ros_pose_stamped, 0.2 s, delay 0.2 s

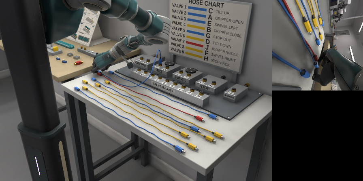R 477 138 9, 33 58 -75, -87 48 -1, 10, tips 18 29 106, 18 65 108, 6 44 74, -10 40 66, -22 39 59. Base. Camera -656 -643 600, 79 39 -46, 43 -90 -2
pose: {position: {x: 0.4765, y: 0.1376, z: 0.0093}, orientation: {x: -0.475, y: 0.804, z: 0.179, w: 0.309}}
gripper: {position: 0.0100}
thumb: {thumb_x: 0.0176, thumb_y: 0.0292, thumb_z: 0.1061}
index: {index_x: 0.0176, index_y: 0.0648, index_z: 0.1075}
middle: {middle_x: 0.0065, middle_y: 0.0435, middle_z: 0.0737}
ring: {ring_x: -0.0099, ring_y: 0.0400, ring_z: 0.0662}
little: {little_x: -0.0216, little_y: 0.0393, little_z: 0.0593}
base: {forward: 0.0000, left: 0.0000, turn_left: 0.000}

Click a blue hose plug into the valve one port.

pose: {position: {x: 0.4768, y: 0.1378, z: 0.0030}, orientation: {x: -0.475, y: 0.804, z: 0.179, w: 0.309}}
gripper: {position: 0.0097}
thumb: {thumb_x: 0.0176, thumb_y: 0.0294, thumb_z: 0.1061}
index: {index_x: 0.0172, index_y: 0.0646, index_z: 0.1077}
middle: {middle_x: 0.0064, middle_y: 0.0437, middle_z: 0.0737}
ring: {ring_x: -0.0100, ring_y: 0.0400, ring_z: 0.0660}
little: {little_x: -0.0214, little_y: 0.0393, little_z: 0.0593}
base: {forward: -0.0001, left: 0.0001, turn_left: 0.000}
